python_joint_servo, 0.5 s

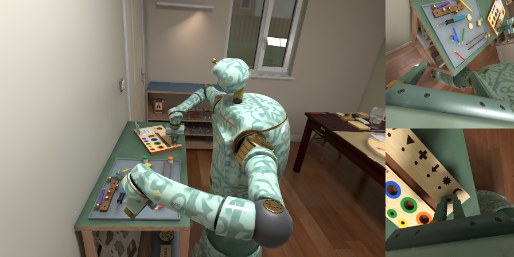R joints 108 90 -124 132 -144 97 -68, 311 -427 44, -2 -21 -98, -99 10 0, 14. L joints 117 80 -105 110 151 -86 8, 425 296 220, 2 -60 -80, -68 -59 43, 105. Torso joints 298. Base. Camera 367 873 735, -11 -90 -41, -99 10 6
right.servo_j([1.891, 1.576, -2.165, 2.301, -2.522, 1.700, -1.182])
right.gripper.move(0.014)
left.servo_j([2.035, 1.389, -1.826, 1.928, 2.642, -1.501, 0.145])
left.gripper.move(0.105)
torso.move(0.298)
base.move(0.000, 0.000, 0.000)

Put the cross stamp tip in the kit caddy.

right.servo_j([1.883, 1.572, -2.169, 2.298, -2.523, 1.687, -1.173])
right.gripper.move(0.029)
